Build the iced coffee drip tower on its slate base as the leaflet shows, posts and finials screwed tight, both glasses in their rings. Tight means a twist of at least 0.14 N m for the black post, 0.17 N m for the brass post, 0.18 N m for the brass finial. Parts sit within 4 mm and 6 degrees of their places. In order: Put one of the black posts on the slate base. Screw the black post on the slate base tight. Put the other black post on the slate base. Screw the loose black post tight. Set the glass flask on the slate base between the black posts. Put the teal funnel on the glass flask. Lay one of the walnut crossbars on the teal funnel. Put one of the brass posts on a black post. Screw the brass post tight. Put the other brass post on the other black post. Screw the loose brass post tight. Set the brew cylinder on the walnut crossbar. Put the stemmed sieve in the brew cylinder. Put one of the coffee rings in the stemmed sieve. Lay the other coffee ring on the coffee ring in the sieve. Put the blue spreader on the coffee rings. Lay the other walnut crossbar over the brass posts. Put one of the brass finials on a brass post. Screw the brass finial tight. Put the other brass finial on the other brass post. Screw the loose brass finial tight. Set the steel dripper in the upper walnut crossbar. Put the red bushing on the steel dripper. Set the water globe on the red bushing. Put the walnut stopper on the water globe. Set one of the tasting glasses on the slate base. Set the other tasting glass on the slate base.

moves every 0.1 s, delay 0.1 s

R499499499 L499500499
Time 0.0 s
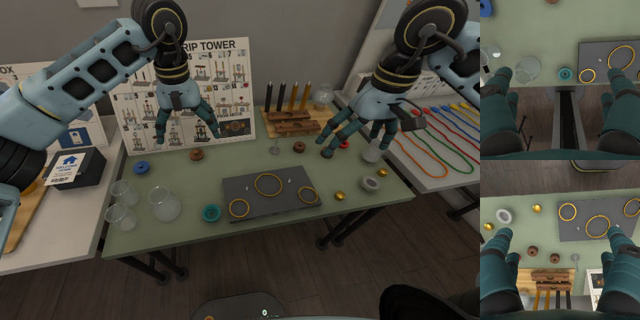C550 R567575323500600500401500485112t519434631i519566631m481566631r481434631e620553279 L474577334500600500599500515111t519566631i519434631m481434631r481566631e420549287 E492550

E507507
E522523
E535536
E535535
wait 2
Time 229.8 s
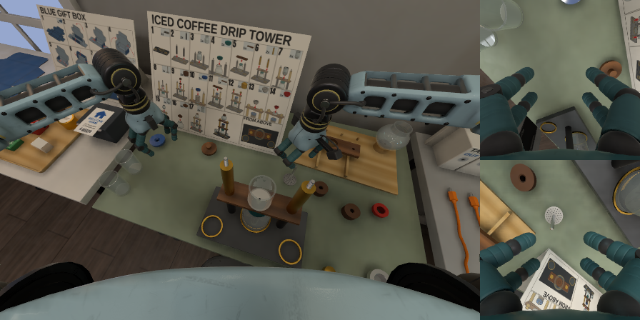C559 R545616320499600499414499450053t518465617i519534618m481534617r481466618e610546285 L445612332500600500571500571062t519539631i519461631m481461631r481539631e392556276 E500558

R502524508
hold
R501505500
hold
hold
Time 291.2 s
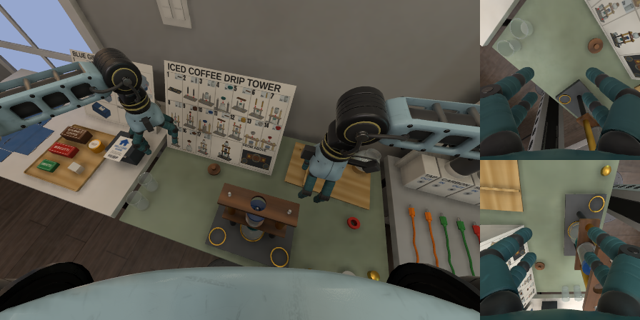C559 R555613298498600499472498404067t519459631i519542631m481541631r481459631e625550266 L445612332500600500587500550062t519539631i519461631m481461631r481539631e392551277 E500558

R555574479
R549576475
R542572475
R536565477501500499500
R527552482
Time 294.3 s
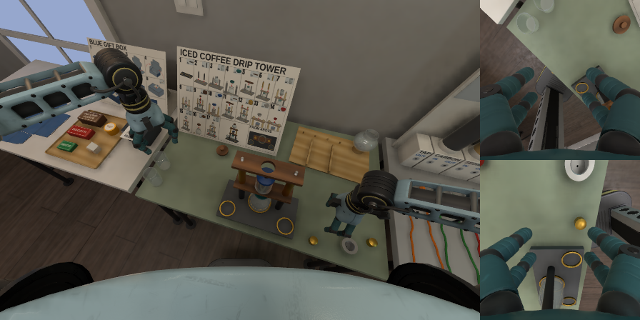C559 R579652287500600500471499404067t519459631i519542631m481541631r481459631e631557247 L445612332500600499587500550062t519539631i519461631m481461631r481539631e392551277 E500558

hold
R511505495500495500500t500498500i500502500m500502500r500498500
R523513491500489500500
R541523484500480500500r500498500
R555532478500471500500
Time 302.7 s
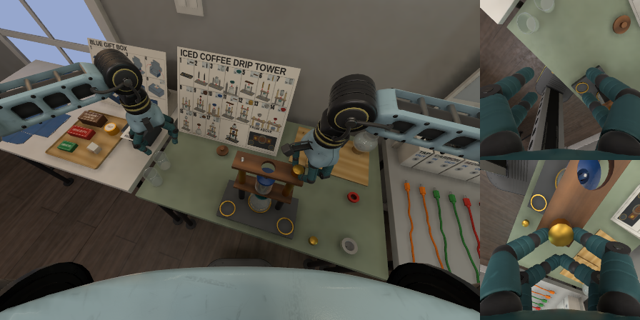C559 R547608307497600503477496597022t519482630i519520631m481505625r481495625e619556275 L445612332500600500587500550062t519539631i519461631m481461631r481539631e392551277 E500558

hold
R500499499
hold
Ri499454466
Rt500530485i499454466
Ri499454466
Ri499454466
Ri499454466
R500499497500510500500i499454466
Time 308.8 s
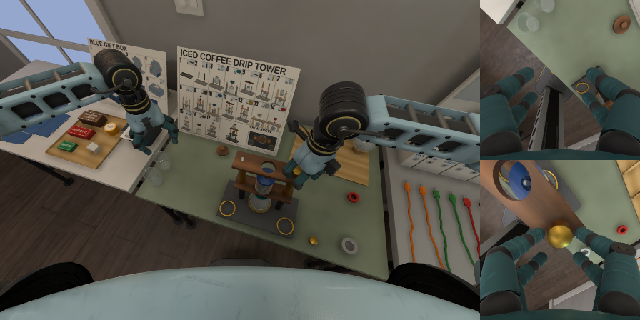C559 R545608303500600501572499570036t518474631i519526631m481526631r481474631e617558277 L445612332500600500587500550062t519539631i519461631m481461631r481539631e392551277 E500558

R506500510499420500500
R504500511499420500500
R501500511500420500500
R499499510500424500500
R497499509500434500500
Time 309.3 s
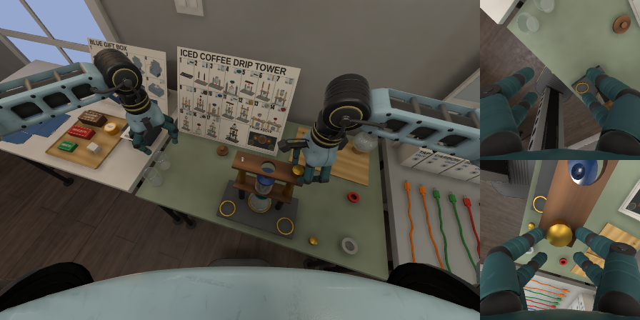C559 R547608308500600500470500595036t518474631i519526631m481526631r481474631e617557277 L445612332500600500587500550062t519539631i519461631m481461631r481539631e392551277 E500558

R497499506500450499500
R497500503500470499500
hold
R500500499500495500500
hold
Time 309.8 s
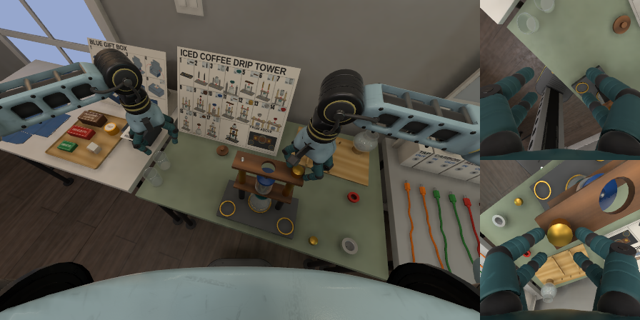C559 R546608309501600500431500573036t518474631i519526631m481526631r481474631e616557279 L445612332500600500587500550062t519539631i519461631m481461631r481539631e392551277 E500558

R501499499
hold
Rt500503500i500497500m500497500r500503500
Rt500512500i500488500m500489500r500511500
R499499499m500488500r500511500
Rt500506498i500490497m500490497r500510497
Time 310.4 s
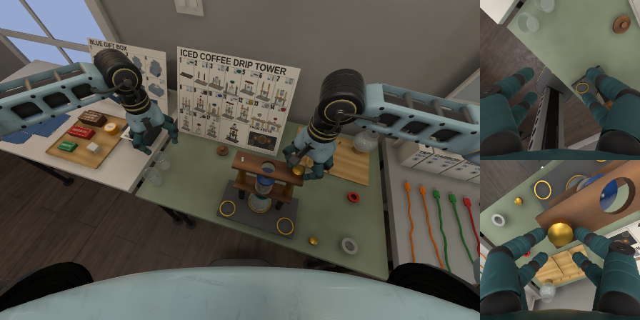C559 R546608310500600500431500572026t518479631i519522631m481521631r481480631e616557279 L445612332500600500586500550062t519539631i519461631m481461631r481539631e392551277 E500558

R499499499500501500500t500516492i500474487m500478489r500522489
R501500498500512500500t500527485i500459474m500466477r500534477e500497500
R502499495501526500500t500530483i500456470m500467475r500534475
R503499492501546500500t500532482i500455469m500472479r500528479
R503498489501562500500t501532483m500472480r500528480
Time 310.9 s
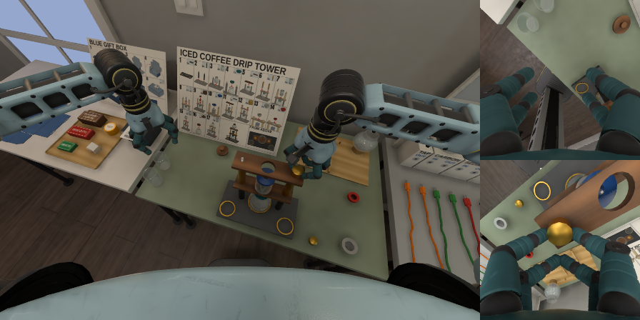C559 R546608309500600500443500582022t518481630i519519630m481505625r481495625e616556278 L445612332500600499587500550062t519539631i519461631m481461631r481539631e392551277 E500558

R501498487500573501500t501531483
R499499486500579501500
R496499486500580501500e501500498
R493498487500581500500
R491498489500581500500
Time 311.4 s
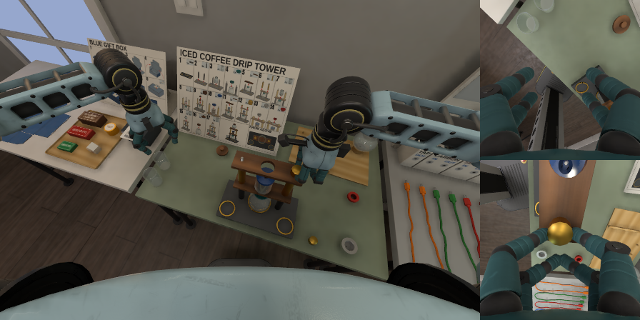C559 R547608304500600501539499592022t519481630i519519631m481505626r481495626e617557276 L445612332500600500587500550062t519539631i519461631m481461631r481539631e392551277 E500558

R489499492500581500500
R487499494500580501500
R487498497500581501500
R487498500500581501500e489501511
R487499503500581500500
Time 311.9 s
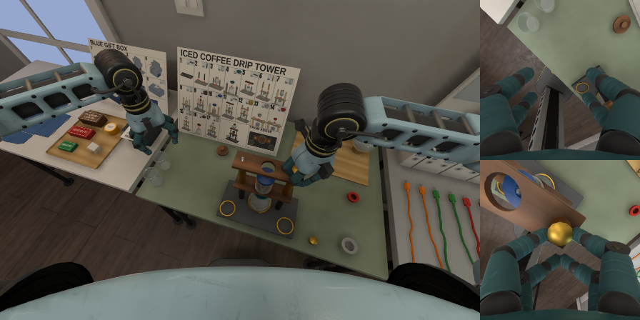C559 R543609302500600500600500505022t519481630i519519631m481505626r481495626e615559280 L445612333500600500587500550062t519539631i519461631m481461631r481539631e392551278 E500558

R488499506500580500500
R490499508501580500500
R493499510501581500500
R495499511501581500500
R498498512501581500500
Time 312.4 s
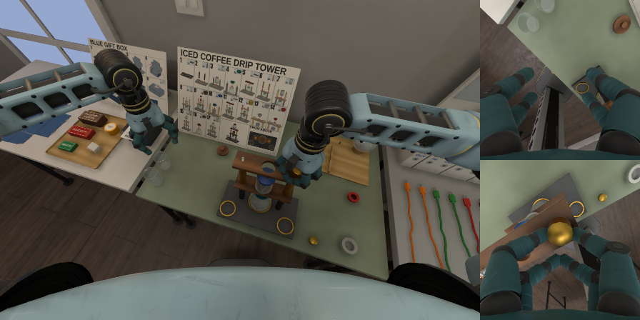C559 R538609303500600500559500419022t519481630i519519631m481505626r481495626e612560283 L445612333500600500587500550062t519539631i519461631m481461631r481539631e393551277 E500558

R501498512501581500500
R505498512501581500500e499500501
R507499511500581500500
R510499509500580500500
R511499507500580500500
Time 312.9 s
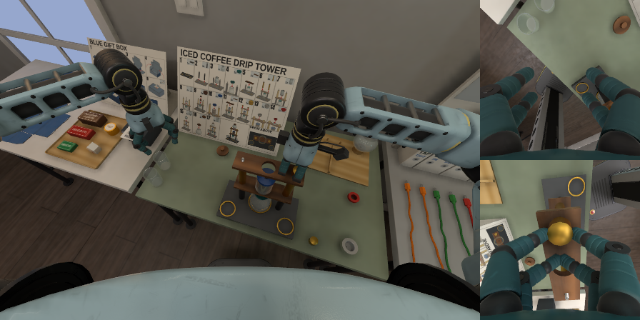C559 R538609309500600500443500418022t519481630i519519631m481505626r481495626e611561283 L445612332500600500586500550062t519539631i519461631m481461631r481539631e393551277 E500558

R512499504500572499500
R511498501500561499500
R507498499500541500500
R504498498500523500500
hold
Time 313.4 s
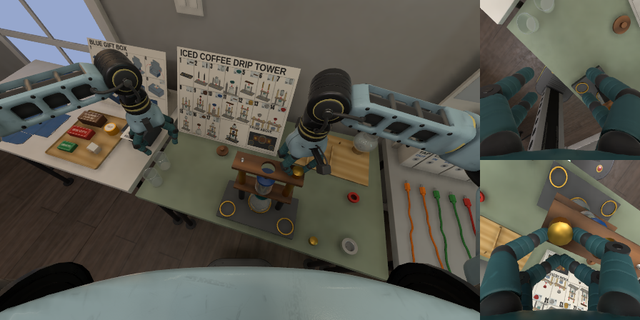C559 R542609311500600500401500489022t519481630i519519631m481505626r481495626e612562281 L445612332500600499586500550062t519539631i519461631m481461631r481539631e392551277 E500558

hold
hold
hold
R500498497500498500500t500520492i500469485m500482489r500518489
R499498497500495500500t500503499i500494498m500497498r500503498
R498499497500484499500t500498500i500502500m500502500r500498500
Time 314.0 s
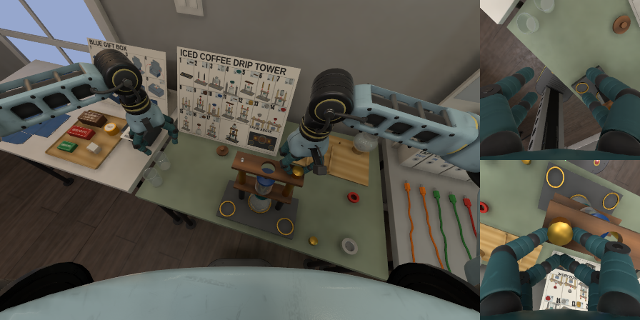C559 R542609311499600501400499493023t519481630i519520631m481505626r481495626e612562281 L445612332500600500586500550062t519539631i519461631m481461631r481539631e392551277 E500558

R495499497500471499500t500496500i500503500m500503500r500497500
R493499495500452499500t500495500i500505500m500510502r500490502
R491499494500437500500t500494500i500505499m500513503r500486503e493496507
R491500492500426500500t500496501i500503500m500514504r500486504e494496506
R492500490500422500500t500499501m500511503r500489503e495495505
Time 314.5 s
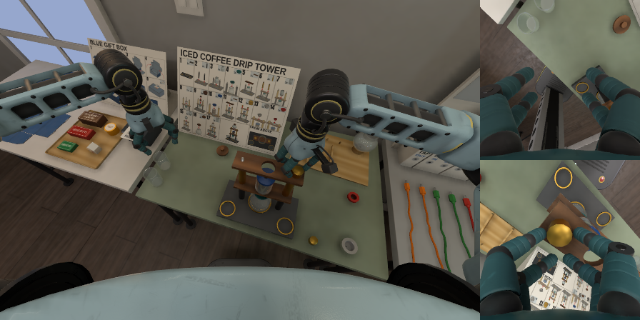C559 R540608310500600501418500443036t519474630i519526631m481516628r481484628e611562283 L445612332500600500587500550062t519539631i519461631m481461631r481539631e392551277 E500558

R494499488500420500500m500507502r500493502
R497499486500420500500m500505501
R500499486500420500500r500497501
R503500486500420500500
R505500488500420500500
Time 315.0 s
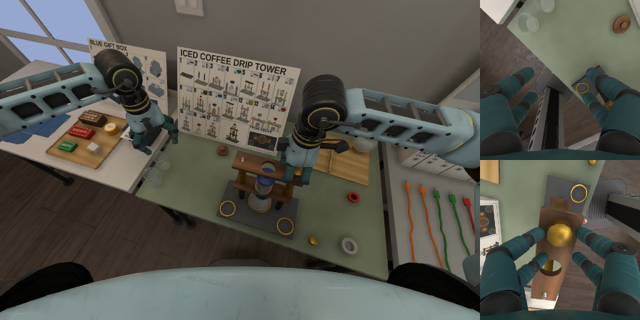C559 R538608305500600500515500401036t519474631i519526631m481525631r481475631e611561283 L445612332500600500587500550062t519539631i519461631m481461631r481539631e392551277 E500558

R507500489500420500500
R510499491500420500500
R511499492500420500500e510493491
R513499495500420500500
R513500498500420500500
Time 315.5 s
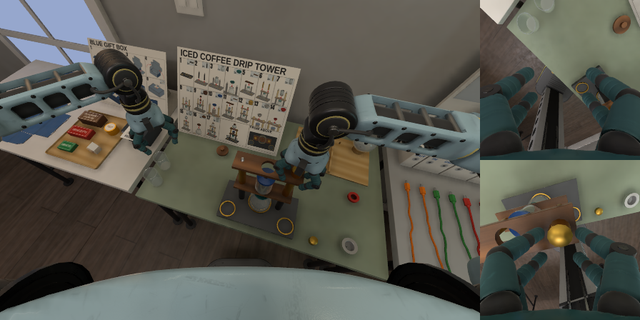C559 R541608302500600500591500459036t519474631i519526631m481526631r481474631e614560280 L445612332500600500587500550062t519539631i519461631m481461631r481539631e392551277 E500558

R513500501500420500500
R512500503500420500500
R510499506500420500500
R509499508500420500500
R507499510500420500500e501496499
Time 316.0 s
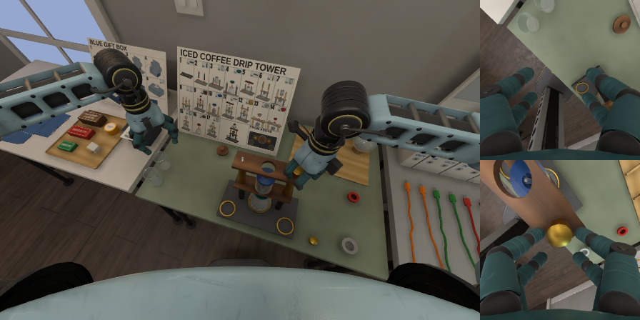C559 R545608303500600500577500564036t519474631i519526631m481526631r481474631e617558277 L445612332500600500586500550062t519539631i519461631m481461631r481539631e392551277 E500558

R504500511501420500500e500494501
R501500511501420500500
R499500511500422500500
R497499510500431500500
R497499507500445500500
